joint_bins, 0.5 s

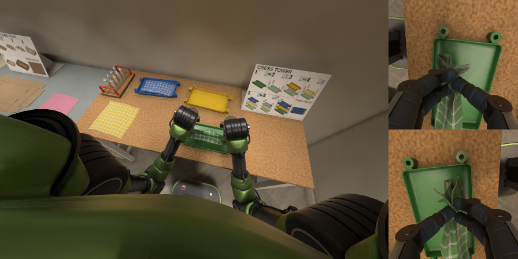R joints -29 -3 137 -19 -97 -159, 409 -82 142, 0 0 -100, -100 2 0, 0, tips 0 -6 145, 12 8 147, -12 8 148. L joints -24 -3 138 -16 -97 -162, 413 103 142, 0 0 -100, 100 1 0, 0, tips 0 6 145, 12 -5 146, -12 -5 147. Torso joints 638. Base. Camera 95 14 775, 45 10 -89, 22 -97 0

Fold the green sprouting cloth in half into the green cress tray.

127 124 128 127 131 130 0 128 128 128 128 128 128 128 128 128 127 124 127 128 132 130 0 128 128 128 128 128 128 128 128 128 128 128 128 128
